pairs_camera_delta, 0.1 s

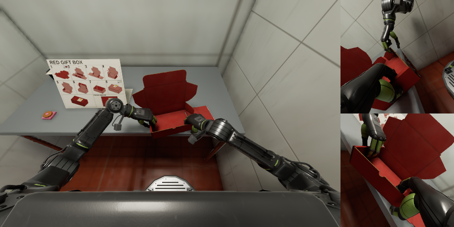R 108 79 623, -6 49 87, -45 -79 41, 32, tips 15 23 125, 24 71 125, 6 70 125, -10 41 66, -21 39 60. L -112 69 645, 17 57 80, -98 18 8, 7, tips 16 -36 124, 23 -59 125, 6 -56 125, -10 -43 56, -22 -42 51. Base. Head 0 54. Camera 1407, 0 -59 -81

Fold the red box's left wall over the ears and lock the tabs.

R: position x=-7 y=+16 z=-11 rotation rx=-0.1 ry=+3.0 rz=+3.8 grip=-1 thumb thumb_x=+0 thumb_y=+0 thumb_z=+0 index index_x=+0 index_y=-1 index_z=+0 middle middle_x=+0 middle_y=+0 middle_z=+0 ring ring_x=+0 ring_y=+0 ring_z=+0 little little_x=+0 little_y=+0 little_z=+0 | L: position x=-2 y=-1 z=+1 rotation rx=-0.1 ry=+1.2 rz=+1.2 grip=-7 thumb thumb_x=+0 thumb_y=-8 thumb_z=-3 index index_x=+0 index_y=+2 index_z=-1 middle middle_x=+0 middle_y=+4 middle_z=-2 ring ring_x=+0 ring_y=+0 ring_z=+0 little little_x=+1 little_y=+1 little_z=+0 | base forward=+0 left=+0 turn_left=+0.0
